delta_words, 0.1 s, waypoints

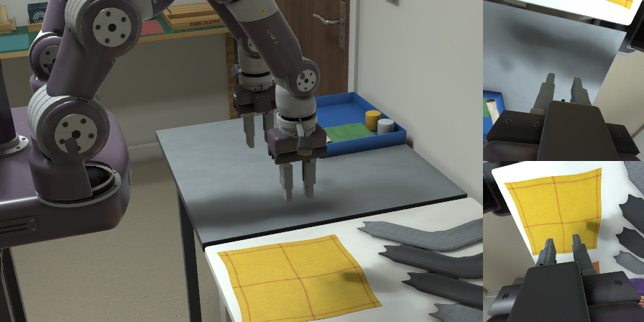R 75 592 1092, 0 100 0, 97 0 26, 30. L 11 592 1336, 1 100 0, -96 1 -26, 30. Base. Camera 766, -2 43 90, 100 5 0

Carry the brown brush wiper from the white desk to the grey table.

R left 1 away 1 tipaway 0 L left 1 away 1 tipaway 0 B502436501
